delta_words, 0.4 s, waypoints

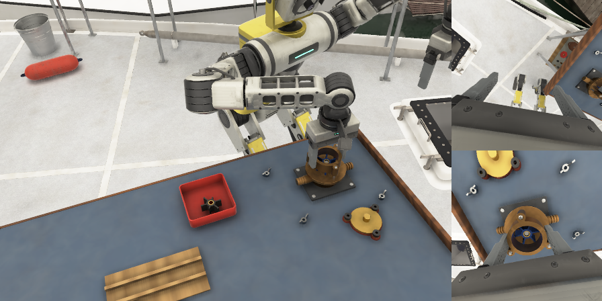R 196 718 646, 0 100 0, -95 0 -30, 70. L 488 601 804, 0 100 0, -83 0 -56, 110. Base. Camera 1642, -6 72 69, 100 8 0

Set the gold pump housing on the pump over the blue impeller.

R right 1 down 8 away 1 close 10 L right 0 B500500500
